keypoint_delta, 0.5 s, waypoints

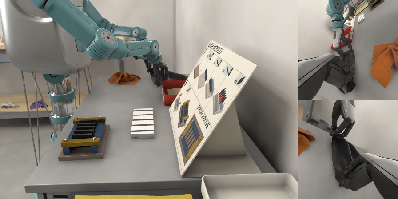R 47 368 1276, 0 100 0, 62 0 79, 15, tips 15 29 125, 21 59 126, 4 60 125. L -11 337 1424, 0 100 0, -59 0 81, 0, tips 13 -48 120, 22 -47 123, 4 -54 125. Base. Camera 383, -1 34 94, 100 3 0

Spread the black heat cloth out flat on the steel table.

R502504503510500511491500488t500510500i500488499m500489500 L500500500t505481490i497513493m501511494 B500500500
